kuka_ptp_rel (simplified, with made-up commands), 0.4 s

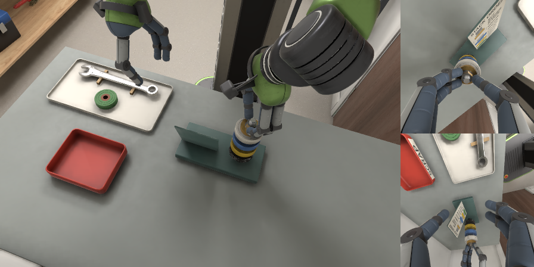R joints 17 -3 114 8 -69 -166, 511 -296 183, 12 26 -96, -91 42 0, 66, tips 0 -42 145, 12 41 147, -12 41 147. L joints -25 50 31 29 -107 49, 611 -82 163, 3 -2 -100, -92 -38 -3, 17, tips 0 17 145, 12 -17 147, -12 -17 146. Torso joints 803. Base. Camera 922 -186 596, -53 1 -85, -7 100 5

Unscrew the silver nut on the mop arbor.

R: PTP_REL {A1 -0.11, A2 -0.07, A3 0.13, A4 -0.11, A5 -0.02, A6 0.10}
L: PTP_REL {A1 1.82, A2 -6.29, A3 11.51, A4 11.13, A5 6.81, A6 26.16}
L: GRIP(0.0)
L: SET_thumb({thumb_x 0.0, thumb_y -5.8, thumb_z -2.4})
L: SET_index({index_x 0.0, index_y 5.6, index_z -2.3})
L: SET_middle({middle_x 0.0, middle_y 5.1, middle_z -1.9})
